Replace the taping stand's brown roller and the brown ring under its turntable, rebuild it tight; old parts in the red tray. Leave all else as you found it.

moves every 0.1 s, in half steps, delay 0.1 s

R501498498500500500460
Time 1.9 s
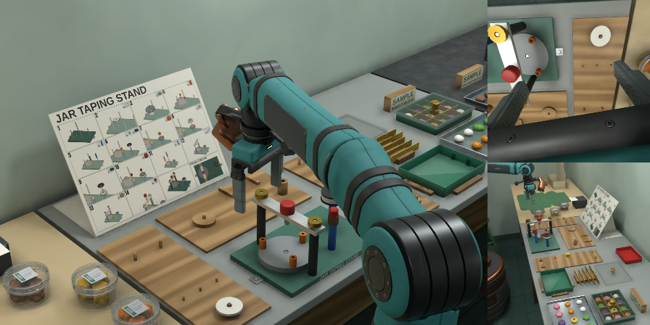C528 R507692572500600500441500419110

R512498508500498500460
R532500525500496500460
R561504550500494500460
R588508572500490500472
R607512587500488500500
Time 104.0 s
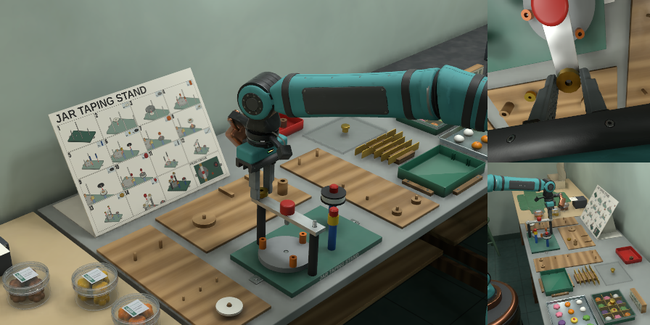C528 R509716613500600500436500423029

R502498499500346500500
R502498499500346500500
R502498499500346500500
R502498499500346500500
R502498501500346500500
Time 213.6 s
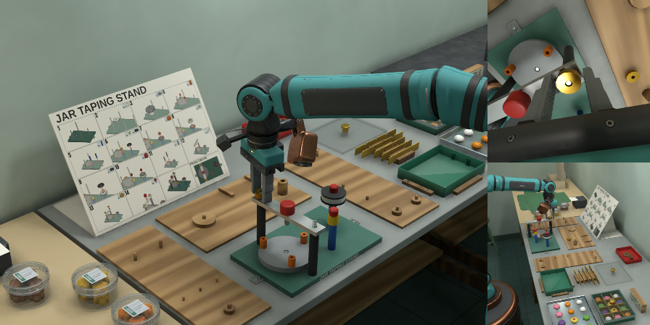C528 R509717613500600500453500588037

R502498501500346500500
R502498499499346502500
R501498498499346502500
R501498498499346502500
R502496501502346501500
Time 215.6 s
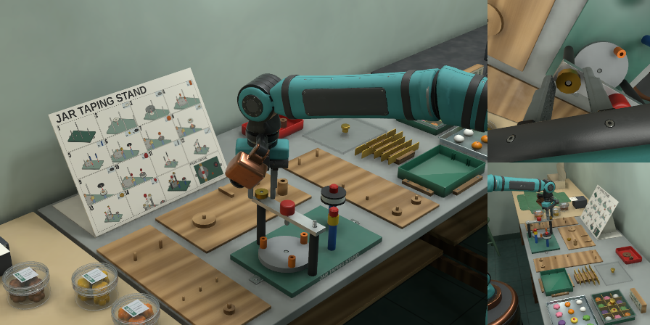C528 R509717613500600500600500504037

R502498499500488500463
hold
hold
hold
hold
R502498501500528500500
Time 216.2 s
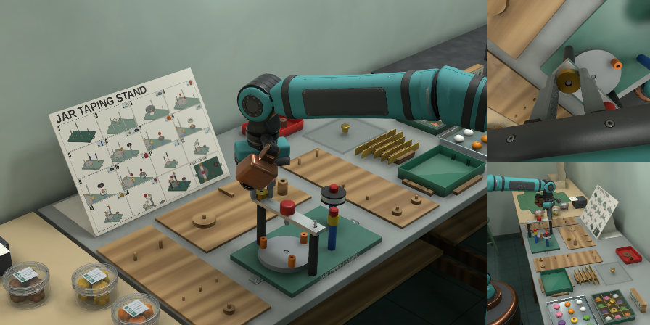C528 R509717613500600500598500520027

R502498501500574500500
R502498501500616500500
R502498501500640500500
R502498499500650500500
R502498499500652500500
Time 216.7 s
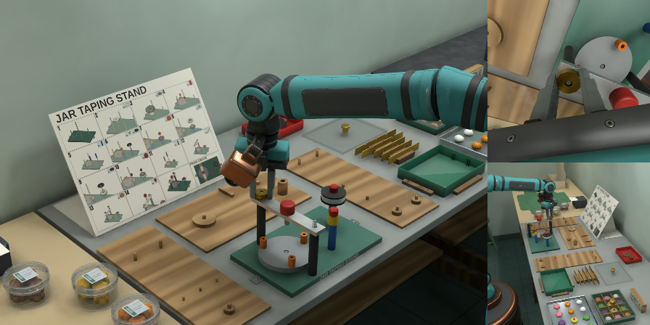C528 R509717613500600500596500472027

R502498499500654500500
R502498499500654500500
R502498499500654500500
R502498499500654500500
R502498499500654500500
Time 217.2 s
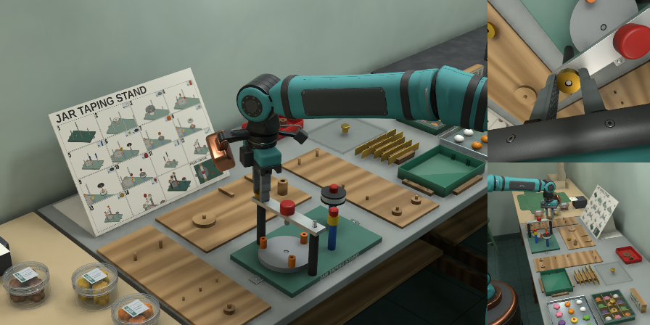C528 R509717613500600500524500403027

R502498499500654500500
R502498499500648500500
R502498499500636500500
R502498499500626500500
R502498499500618500500
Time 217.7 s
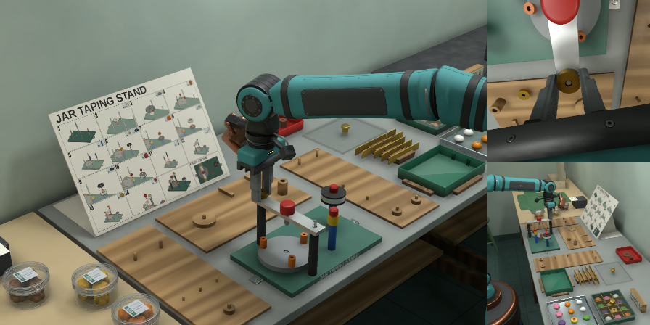C528 R509717613500600500430500428027

R502498499500616500500
R502498499500616500500
R502498499500616500500
R502498499500616500500
R502498499500608500500
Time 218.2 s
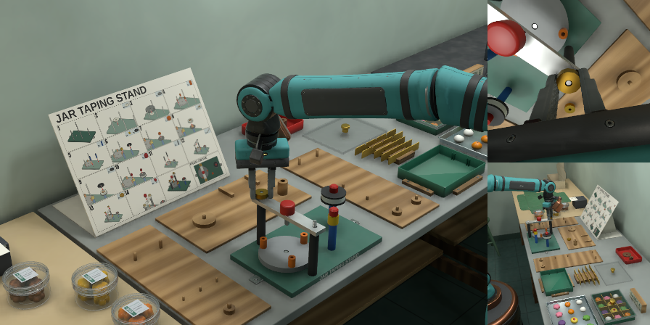C528 R509717613500600500400500500027

R502498499500598500500
R502498499500580500500
R502498499500480500500
R502498501
hold
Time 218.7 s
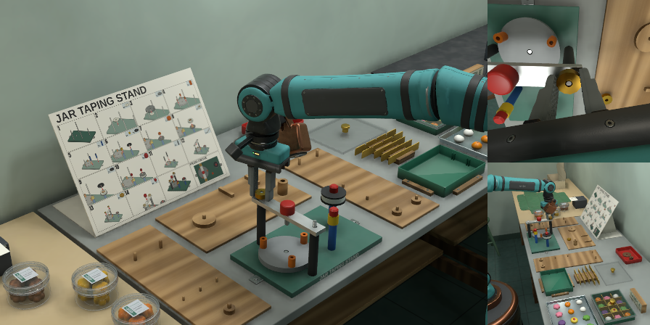C528 R509717613500600500415500552028

hold
hold
R501498498500492500519
hold
hold
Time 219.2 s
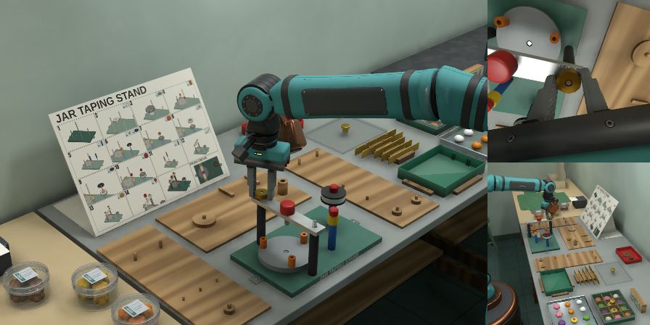C528 R509717613500600500406500535042

hold
hold
hold
R503468505500482500500
R506442516500460500500
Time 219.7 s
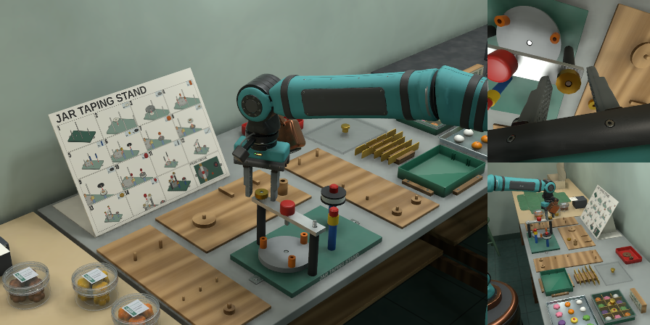C528 R509717613500600500405500533046

R516436556500434500500
R528454601499414502500
R536476640500404500500
R540496658500398500500
R540524652502392501500
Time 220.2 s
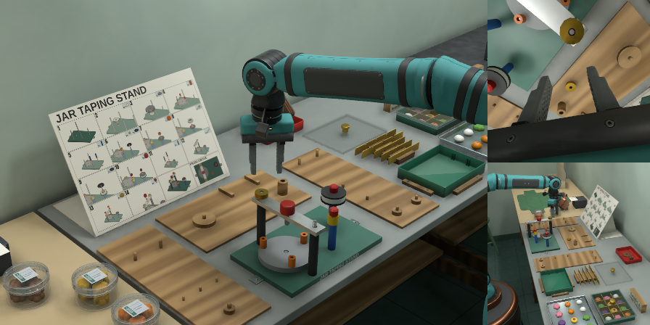C528 R513708629500600499401500485046

R536556636502384501500
R529596599502386501500
R519622561502392501500
R511622528502412501500
R504602509502432501500
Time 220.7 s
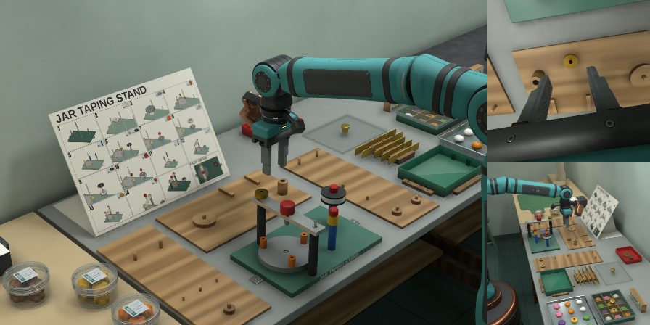C528 R518723651500600499438500422046

R502566501502458501500
hold
hold
hold
hold
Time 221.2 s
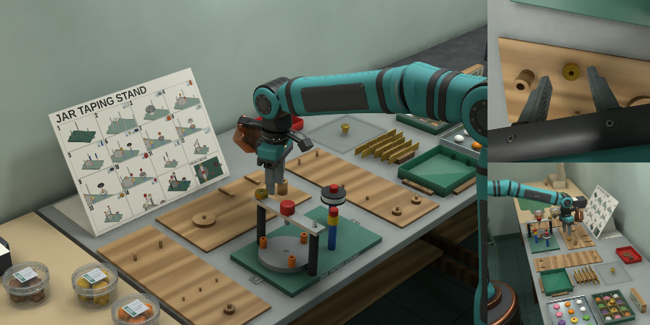C528 R518734651500600500458500409046

hold
R493518504
R483536508
R479554509
R481558507
R489554503
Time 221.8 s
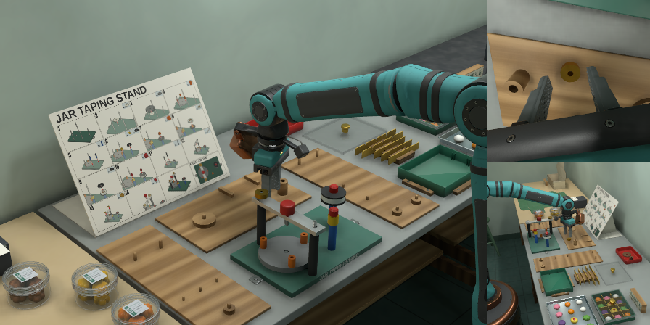C528 R516740653500600500458500409046

R495546503499500502500
R498532499
R500518500
hold
hold
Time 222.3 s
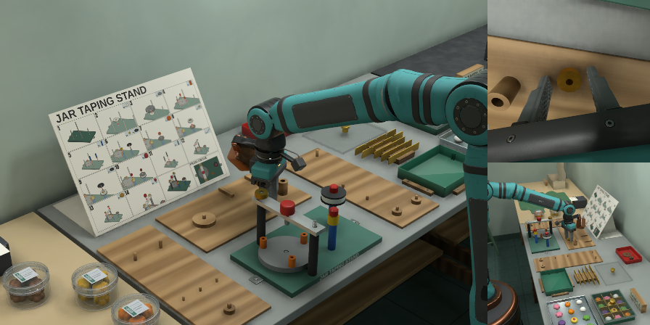C528 R515748653500600500458500409046

hold
R501498498500500500460
R501498498500500500460
R501498498500500500464
hold
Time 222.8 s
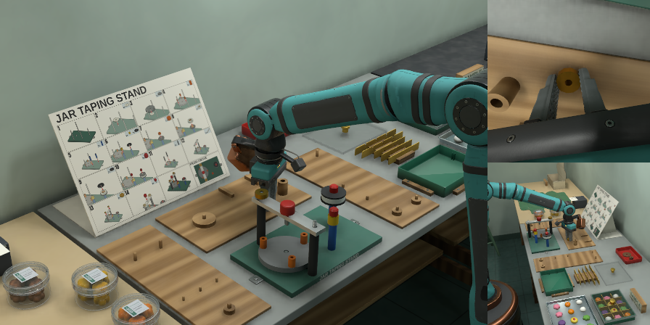C528 R514748653500600500458500409027

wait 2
R501476498
R501456498
R502436499
R502428499500496500500
R502420499500482500500
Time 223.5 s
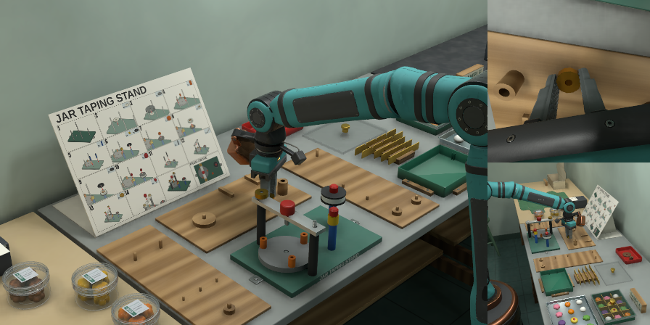C528 R515742653500600500458499409027

R501410498500464500500
R502390494500434500500
R503372488500406500500
R510368470500384500500
R517380445500370500500
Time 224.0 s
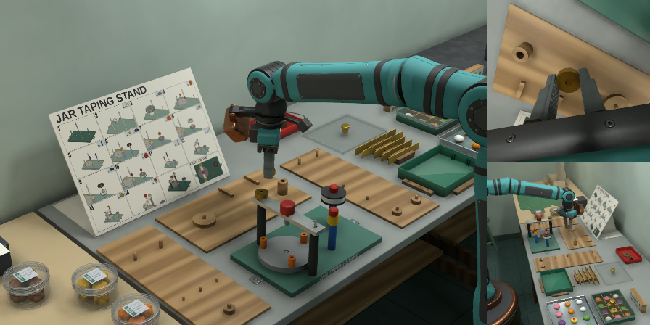C528 R515722652500600500495500400027

R528408412500366500500
R536438383500364500500
R544464363500368500500
R547482349500372500500
R548494345498374499500
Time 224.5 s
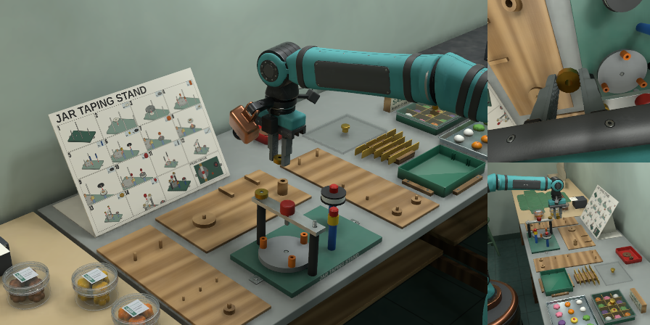C528 R521707633500600500575500434027

R549498343498376499500
R549500341498376499500
R549500341498376499500
R548500345498380499500
R545502357498386499500
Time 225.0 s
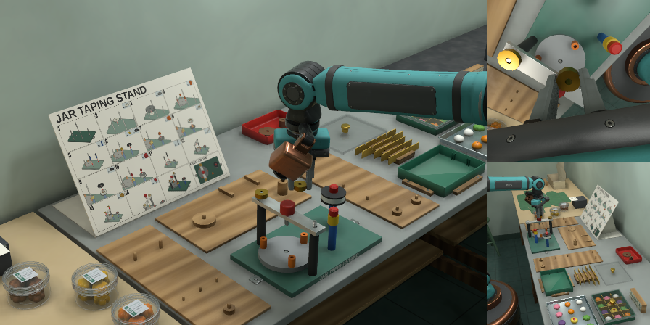C528 R530707603500600501599500513027

R534516389498402499500
R523528423498420499500
R513528460498448499500
hold
R504506493500488500500
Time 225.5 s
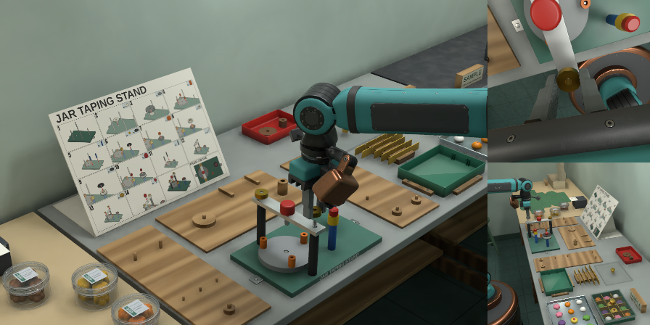C528 R536710585500600500577500563027

hold
hold
hold
R502506499
R503512497
R503518497
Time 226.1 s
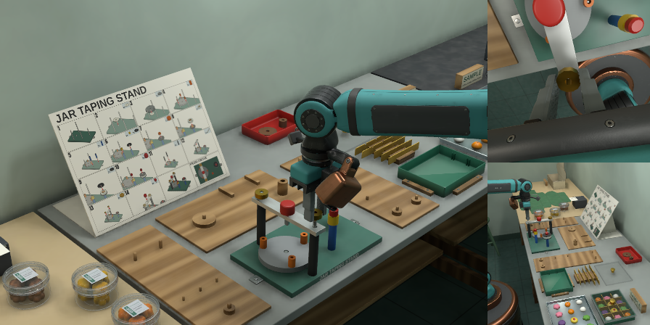C528 R536711585500600500574500567027

R501520498
R501514498
hold
hold
hold
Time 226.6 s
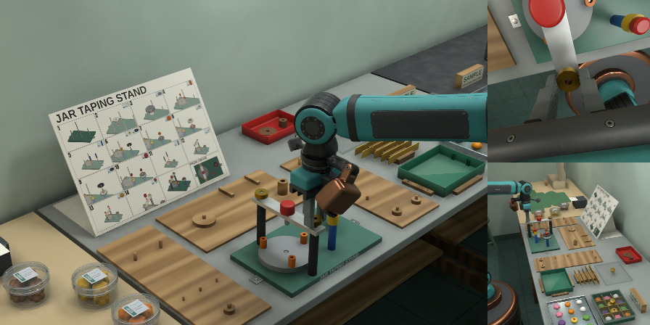C528 R536715584500600500574500567027

R502500499500508500500
R502500499500546500500
R502500499500592500500
R502500499500628500500
R502500499500646500500
R502500499500654500500
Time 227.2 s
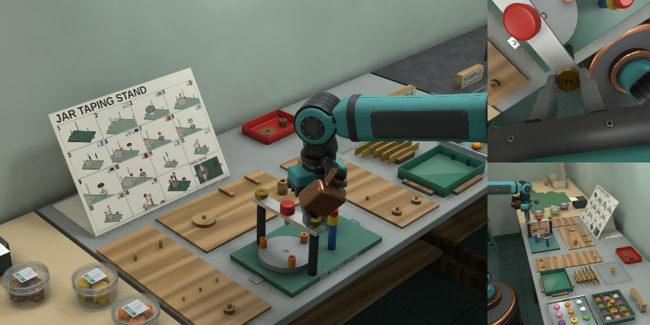C528 R536715584500600500596500527027

R502500499500656500500
R502500499500656500500
R502500499500656500500
R502500499500656500500
R502500499500656500500
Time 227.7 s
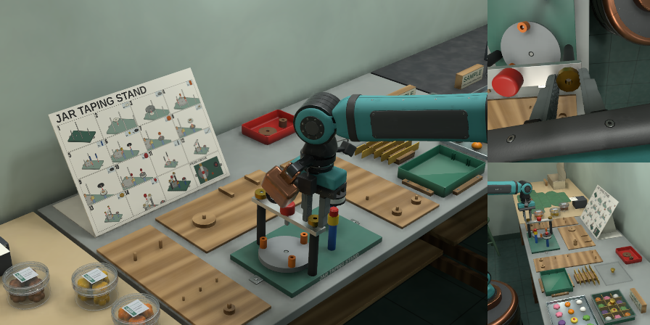C528 R536715584500600500572500430027

R502500499500656500500
R502500499500654500500
R502500499500654500500
R503500497500656500500
R503500497500656500500
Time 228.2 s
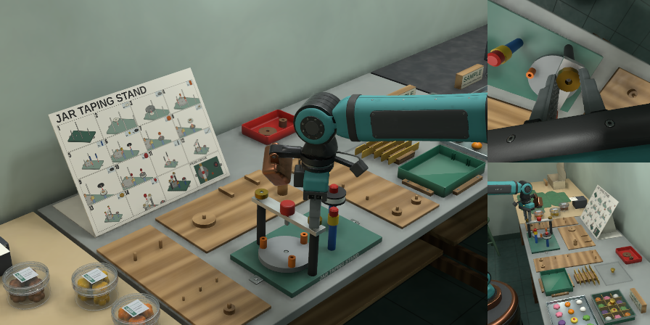C528 R536715585500600500486500401027

R503500497500656500500
R503500497500656500500
R503500497500656500500
R503500497500656500500
R503500497500656500500
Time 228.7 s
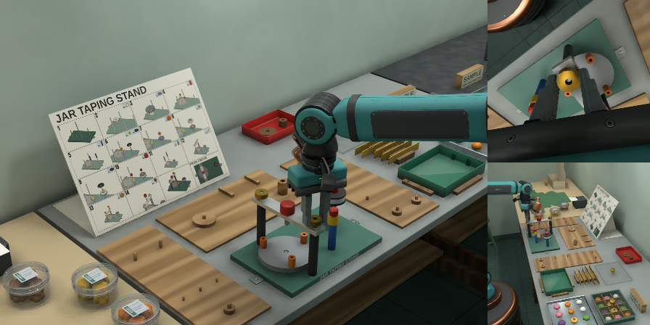C528 R536715585500600500404500473027

R503500497500656500500
R503500497500656500500
R503500497500656500500
R501500496500656500500
R501500496500654500500
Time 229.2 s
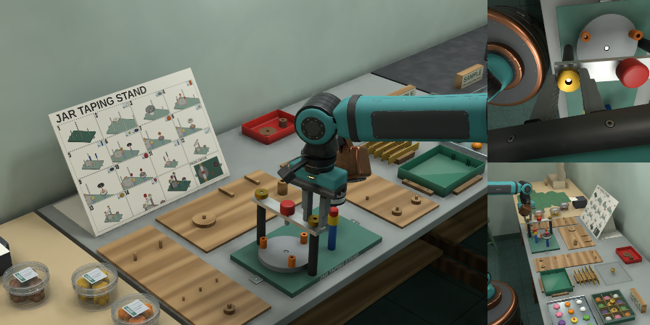C528 R536715585500600500429500570027

R501500496500648500500
R501500498500608500500
R501500498500564500500
hold
hold
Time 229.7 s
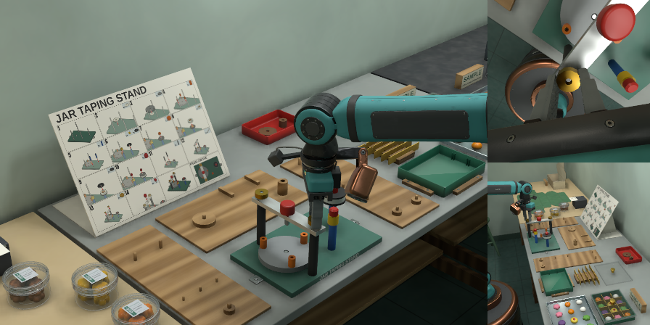C528 R536715585500600500497500600027

hold
hold
R501498498500500500500
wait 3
R501498498500500500510
hold
hold
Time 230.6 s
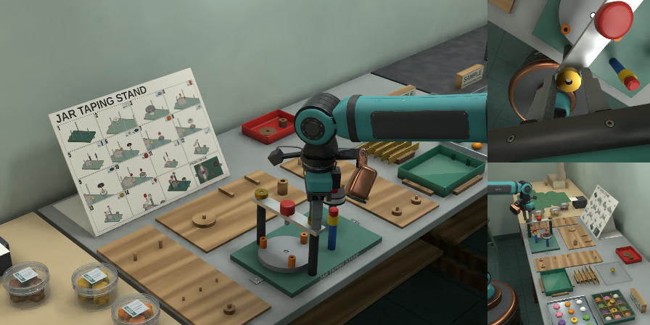C528 R536715584500600500499500600037

hold
R502498501500496500500
R502498499500464500500
R502498499500418500500
R502498499500378500500
R502498499500358500500
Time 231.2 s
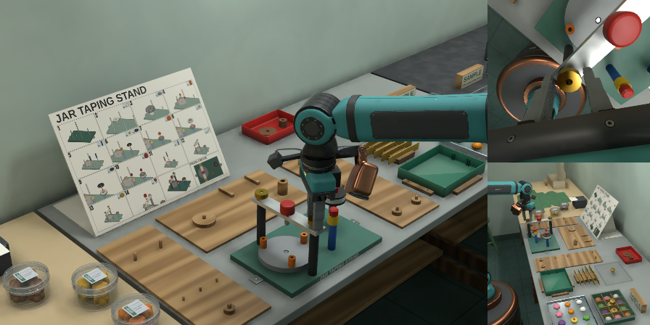C528 R536715584500600500476500597037

R501498498500350500500
R501498498500348500500
R501498498500346500500
R502498499499346502500
R502498499499346502500
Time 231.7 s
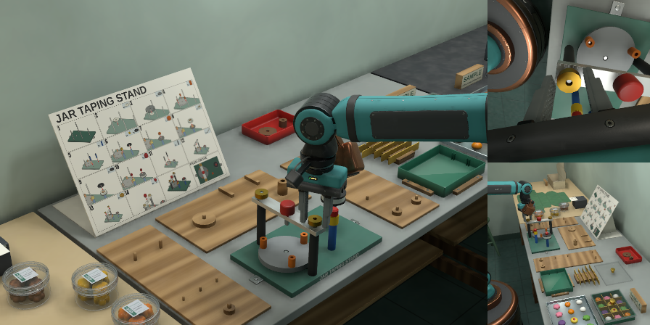C528 R536715584500600500405500531037

R502496501499346502500
R502498501500346500500
R502498501502346501500
R502498499500346500500
R502498499499346502500
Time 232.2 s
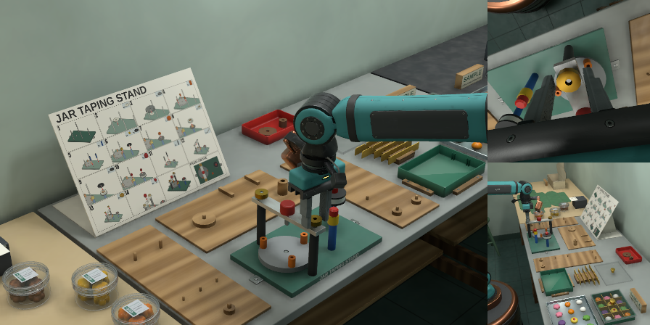C528 R536715584500600500426500433037

R502498499500346500500
R501498498499346502500
R501498498500346500500
R502498499500346500500
R502498501500346500500
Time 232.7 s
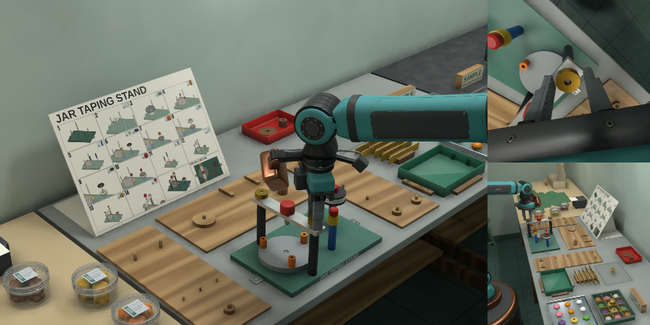C528 R536715584500600500521500402037

R502498501500346500500
R502498501500346500500
R502498499500346500500
R502498499498346499500
R501498498498346499500
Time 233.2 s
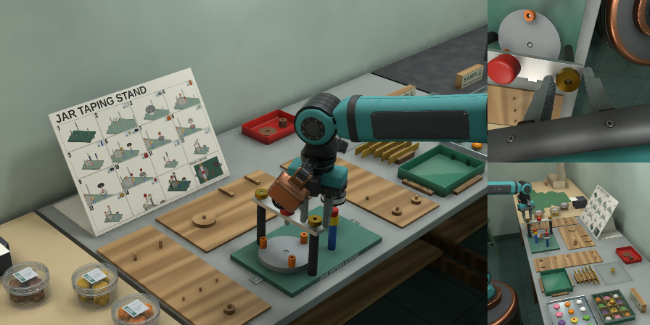C528 R536715584500600500595500469037

R500498500500346500500
R500498500500348500500
R502498501500382500500
R502498499500428500500
hold
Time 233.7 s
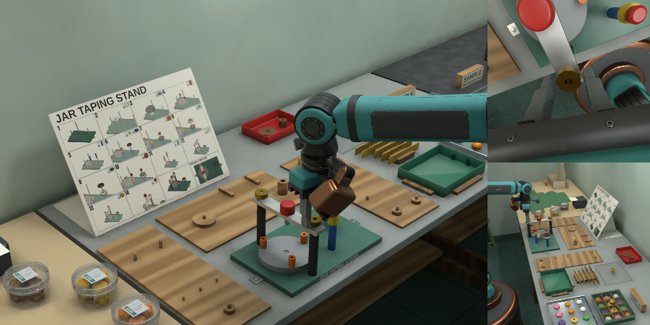C528 R536715584500600500579500561037

R502498499500490500463
hold
hold
hold
R500498500500504500500
R500498500500538500500
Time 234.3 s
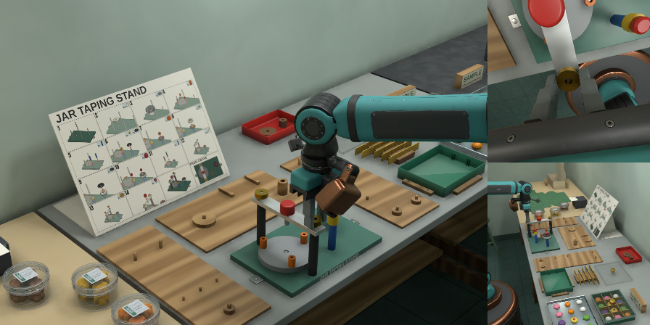C528 R536715584500600500574500567027

R500498500500582500500
R500498500500622500500
R502498501500644500500
R502498501500652500500
R502498501500654500500
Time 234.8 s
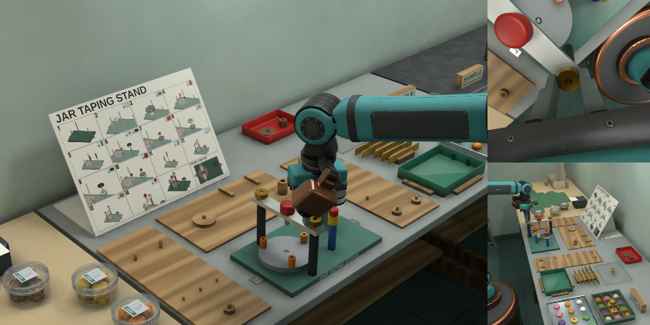C528 R536715584500600500599500511027

R502498499500656500500
R502498499500656500500
R502498499500656500500
R502498499500656500500
R504498499500656500500
